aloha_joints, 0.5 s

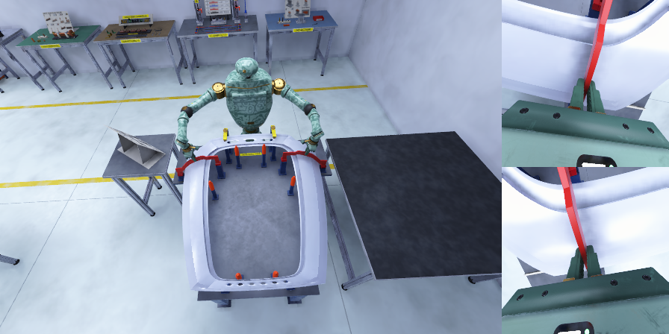R joints 80 57 -75 63 125 -104 -52, 536 -449 245, 1 19 -98, 100 -1 1, 8. L joints 66 50 -49 67 118 -118 -41, 542 408 242, -1 -21 -98, -100 1 1, 8. Torso joints 354. Base. Camera 1572 -15 1481, -60 0 -80, 5 100 -4
[1.154, 0.873, -0.861, 1.165, 2.057, -2.057, -0.715, 0.07, 1.399, 0.994, -1.315, 1.103, 2.187, -1.808, -0.916, 0.07, 0.354, 0.000, 0.000, 0.000]

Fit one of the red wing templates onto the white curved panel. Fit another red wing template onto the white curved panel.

[1.142, 0.873, -0.860, 1.169, 2.043, -2.043, -0.721, 0.00, 1.384, 0.987, -1.317, 1.093, 2.175, -1.790, -0.931, 0.00, 0.353, 0.000, 0.000, 0.000]
